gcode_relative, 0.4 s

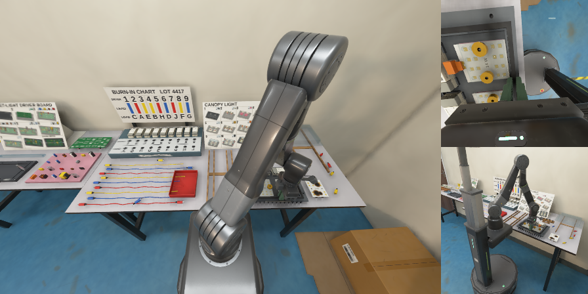R 237 -287 56, -4 0 -100, -100 0 4, 7. Base. Head 0 45. Camera -88 -2 709, 71 0 -71, 0 -100 0

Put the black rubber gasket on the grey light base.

G91 G1 X-0.3 Y-1.9 Z-2.3 A-0.3 B0.0 C0.0 S17.1
